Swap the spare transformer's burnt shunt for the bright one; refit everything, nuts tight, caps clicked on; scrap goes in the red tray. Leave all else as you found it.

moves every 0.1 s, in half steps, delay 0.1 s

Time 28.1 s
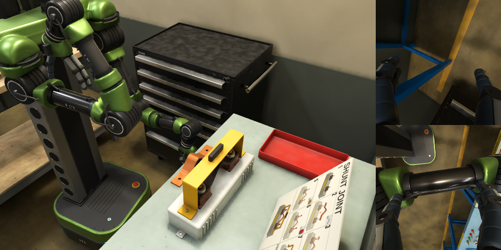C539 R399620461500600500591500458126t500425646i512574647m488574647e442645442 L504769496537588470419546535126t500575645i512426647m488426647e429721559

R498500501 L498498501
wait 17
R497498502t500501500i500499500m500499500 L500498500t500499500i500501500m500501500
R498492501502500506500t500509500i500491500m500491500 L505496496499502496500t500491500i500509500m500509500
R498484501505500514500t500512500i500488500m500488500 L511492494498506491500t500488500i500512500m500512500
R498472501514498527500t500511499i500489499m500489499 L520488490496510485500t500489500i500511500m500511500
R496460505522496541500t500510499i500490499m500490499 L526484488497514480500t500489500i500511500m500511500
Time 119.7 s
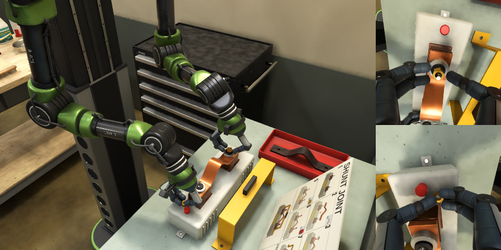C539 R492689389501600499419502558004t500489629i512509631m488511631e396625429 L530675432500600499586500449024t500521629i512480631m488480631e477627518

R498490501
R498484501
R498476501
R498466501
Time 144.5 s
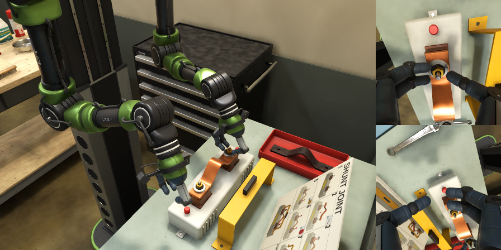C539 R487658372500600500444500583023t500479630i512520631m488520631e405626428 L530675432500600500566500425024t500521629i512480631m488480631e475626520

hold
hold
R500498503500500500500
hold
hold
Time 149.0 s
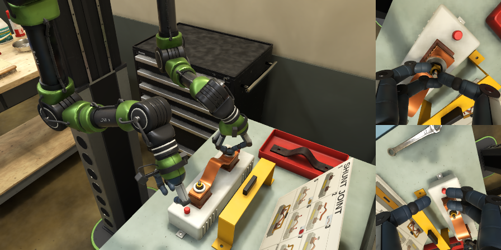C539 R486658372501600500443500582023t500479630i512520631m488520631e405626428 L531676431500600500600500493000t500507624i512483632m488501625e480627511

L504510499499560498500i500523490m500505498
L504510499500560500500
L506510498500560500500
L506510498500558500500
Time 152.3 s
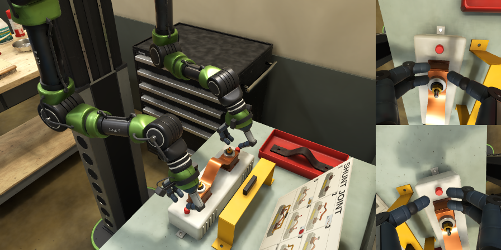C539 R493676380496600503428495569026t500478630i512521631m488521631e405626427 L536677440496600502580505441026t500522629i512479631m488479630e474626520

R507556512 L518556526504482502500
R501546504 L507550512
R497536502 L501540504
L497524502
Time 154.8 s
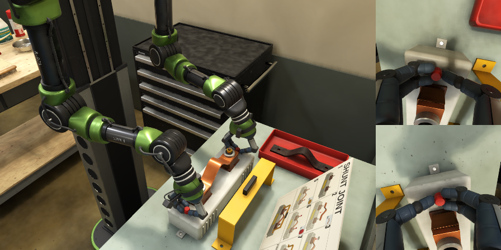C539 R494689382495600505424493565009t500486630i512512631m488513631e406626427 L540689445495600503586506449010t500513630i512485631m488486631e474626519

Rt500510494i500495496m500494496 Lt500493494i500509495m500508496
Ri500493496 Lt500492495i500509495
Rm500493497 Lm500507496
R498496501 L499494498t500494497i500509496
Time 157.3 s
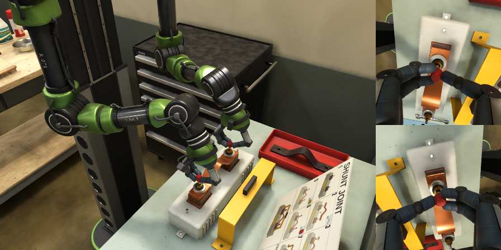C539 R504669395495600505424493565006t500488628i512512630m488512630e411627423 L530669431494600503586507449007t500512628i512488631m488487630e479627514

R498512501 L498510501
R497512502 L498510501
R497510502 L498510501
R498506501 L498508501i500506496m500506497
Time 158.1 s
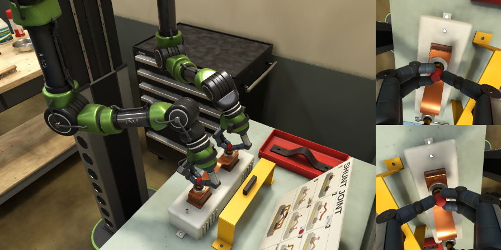C539 R504672395495600505424493565006t500488628i512511630m488512630e410627423 L530672432494600504586507449007t500512628i512487630m488487630e479627514

Li500507496m500507497
R498502501 L499502498t500493497i500508496m500508496
R498508501 L499508498
R498514501 L500512500
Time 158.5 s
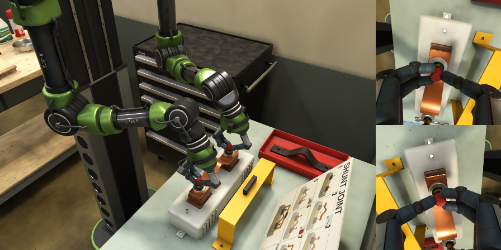C539 R504672395495600504424493565006t500488628i512511630m488512630e410627423 L530672432494600504586507449007t500512628i512487630m488487630e479627514

R498516501 L499516498t500494497
R498516501 L499516498
R498518501 L499520498
R498520501 L499518498
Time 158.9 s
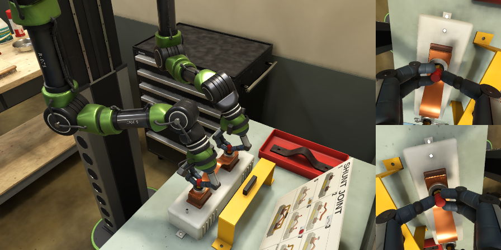C539 R504674395495600504424493565007t500488628i512511630m488512629e410627423 L530674432494600503586506449007t500512628i512488630m488487630e479627514

L499518498
R499512498 L499514498t500492496i500507498m500507498
R499504498 L499506498
R499498498 L499500498
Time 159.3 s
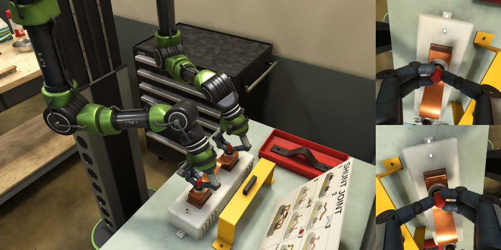C539 R504675395496600504424494565007t500487628i512511629m488511629e410627423 L530674432495600503586506449007t500512628i512488629m488488629e479627514

R497492500 L499494498
R497492500 L499492498
R498492501
Lt500494496i500508496m500508495
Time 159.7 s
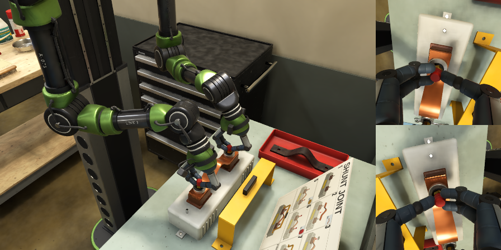C539 R504674395495600505424493565007t500488628i512512630m488512630e410627423 L530674432494600504586507449007t500511628i512487631m488487631e479627514

R498494501
hold
hold
R498498501 L498498501500500500500
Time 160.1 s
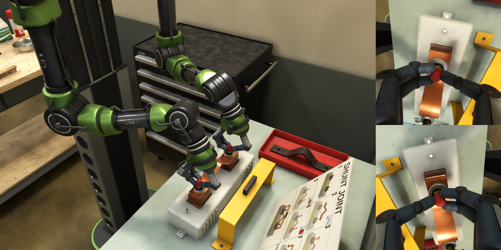C539 R504674395495600505424493565007t500487629i512512630m488512630e410627423 L530674432494600504586507449007t500511628i512487631m488487631e479627515

hold
hold
hold
L498498501
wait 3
Rt500505498i500495497m500495497 Lt500495498i500506497m500506497
Rt500501499i500498499m500498499 Lt500499499i500502499m500502499
Rt500499500i500501500m500501500 Lt500501500i500499500m500499500
Rt500498500i500503500m500502500 Lt500502500i500497500m500497500
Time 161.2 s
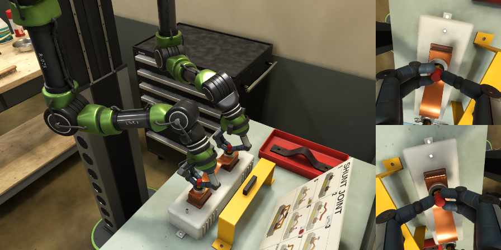C539 R504674395495600505424493565008t500487629i512512630m488512630e410627423 L530674432494600504586507449008t500512628i512487630m488487631e479627515

Rt500497500i500504500m500504500 Lt500503499i500496500m500496500
Rt500496500i500505500m500505500 Lt500504499i500495500m500495500
Rt500492500i500508500m500508500 Lt500508500i500493500m500493500
Lt500507501
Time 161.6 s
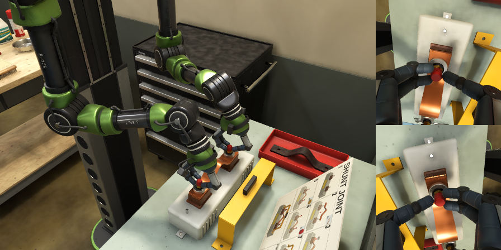C539 R504674395495600504424493565015t500483629i512515630m488516630e410627423 L530674432494600504586507449015t500516628i512484631m488483631e479627514

Rt500496500 L498500501
R498500501 Lt500502501
R498496501t500499500i500502500m500502500 L498496501
R498480501 L497478500
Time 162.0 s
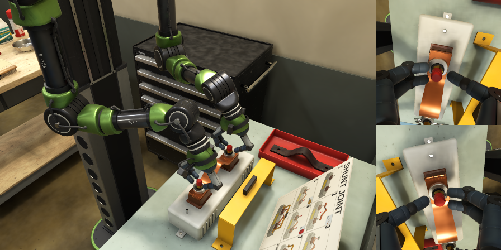C539 R504674395495600505424493565027t500477629i512522630m488522630e410627423 L530674432494600504586507449027t500523629i512478631m488478631e479627515

R504464502t500499500 L501458502
R527462502500498500500 L507436512499496498500
R555470503500496500500 L521424530498492497500
R584486503500494500500 L536432556498486497500
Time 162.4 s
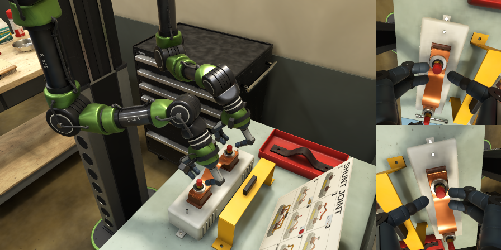C539 R506669395495600504424493565030t500476629i512523631m488523630e412627423 L531666433494600503586506450028t500523629i512478631m488478631e479627514

R605498505500494500500 L552446576499480496500
R615506504500492500500 L560460590499476496500
R616508506500492500500 L562466593498476494500
R609508504500492500500 L558468591498476494500
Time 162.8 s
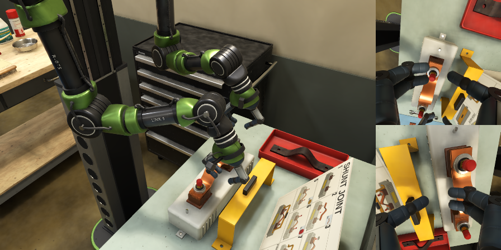C539 R524669396494600504422493562030t500476629i512523631m488523630e427626420 L540657445496600501592504460028t500523629i512478631m488478631e477627517

R596508504500494500500 L551472582499478493500
R568514503502496499500 L540478565501482494500
R542518502 L528484546499488496500
R517516502 L514490525500494497500
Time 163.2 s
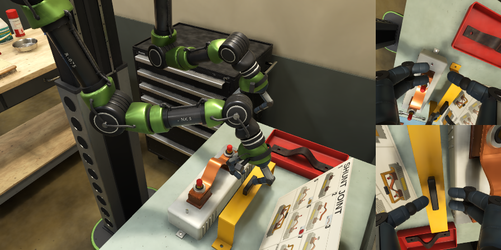C539 R540671396493600505420492559030t500476629i512523631m488523630e443623418 L549653458499600500596501471028t500523629i512478631m488478631e473626519

R506508501
hold
hold
L498498501
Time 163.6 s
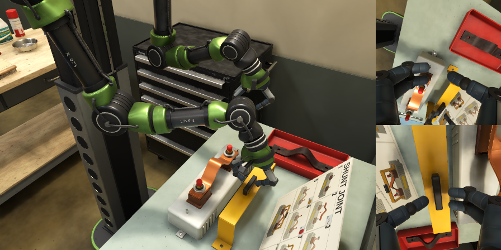C539 R541673396494600505419492559030t500476629i512523631m488523630e445622417 L550652460500600500596500473028t500523629i512478631m488478631e472626519

hold
R497502500
R497512500500498500500
R497522500
R497528500
R497526502
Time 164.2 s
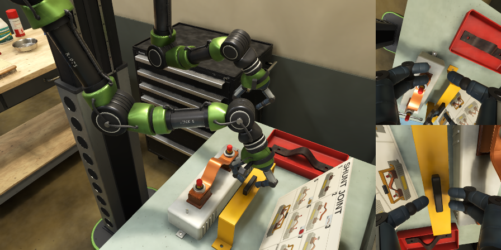C539 R541675396494600505419492558030t500476629i512523631m488523630e445622417 L550652460500600500596500473028t500523629i512478631m488478631e472626518

R498516501
R498508501
hold
Rt500505500i500495500m500495500
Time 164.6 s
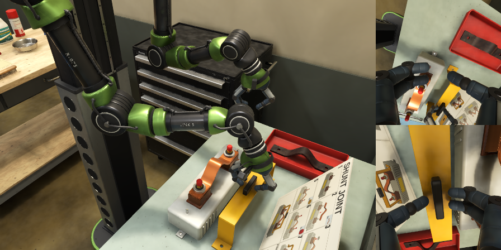C539 R541678396494600505419492558030t500476629i512523631m488523630e445622417 L550652460500600500596500473028t500523629i512478631m488478631e472626518

hold
Rt500505500i500495500m500495500
Rt500505500i500495500m500495500
Rt500505500i500495500m500495500
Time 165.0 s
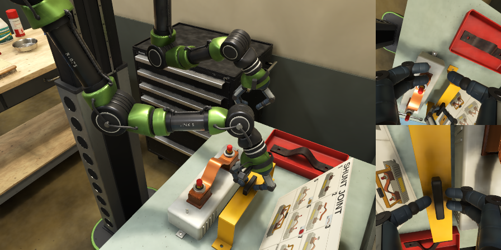C539 R541678396494600505419492558021t500481629i512519631m488519630e445622417 L550652460500600500596500473028t500523629i512478631m488478631e472626518

Rt500505500i500495500m500495500
Rt500505500i500495500m500495500
Rt500499500i500498500m500498500
Rt500506496i500496498m500496498
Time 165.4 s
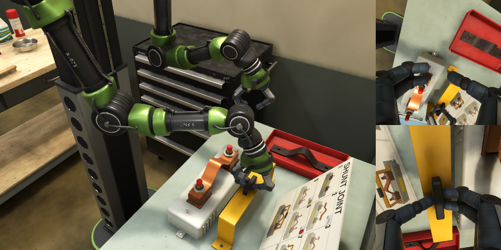C539 R541678396494600505419492558011t500485630i512514631m488514631e445622417 L550652460500600500596500473028t500523629i512478631m488478631e472626518

Rt500513491i500491495m500491495
Rt500517488i500488493m500488493
hold
R497494500t500514490i500487493m500488493
R497478500t500514491
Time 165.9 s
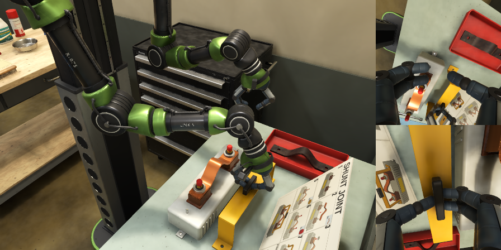C539 R541678396494600505419492558008t500488628i512513630m488513630e445622417 L550652460500600500596500473028t500523629i512478631m488478631e472626518

R494458502
R491432507
R479414516
R459408529
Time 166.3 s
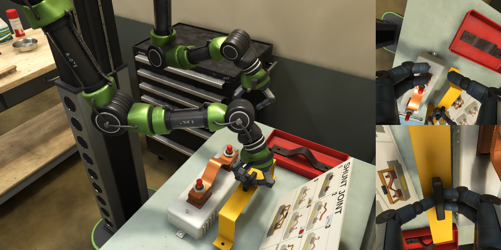C539 R541673396494600505419492558008t500488628i512513630m488513630e445622417 L550652460500600500596500473028t500523629i512478631m488478631e472626518

R439414542
R421432554
R411450562
R409464563
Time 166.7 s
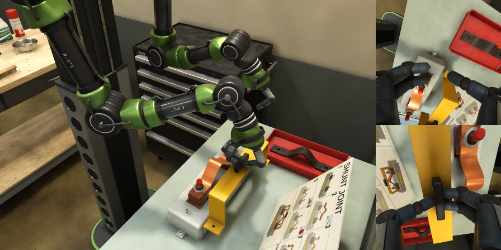C539 R533658403494600505419493558008t500488628i512513630m488513630e438624419 L550652460500600500596500473028t500523629i512478631m488478631e472626518

R416474558
R438490544
R458504528
R480508513
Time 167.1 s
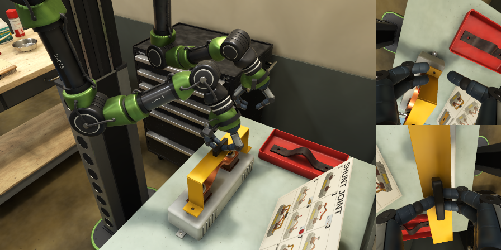C539 R519654412494600504419493558008t500488628i512513630m488513630e426626422 L550652460500600500596500473028t500523629i512478631m488478631e472626518

hold
R497500502
Rt500513492m500487493
hold
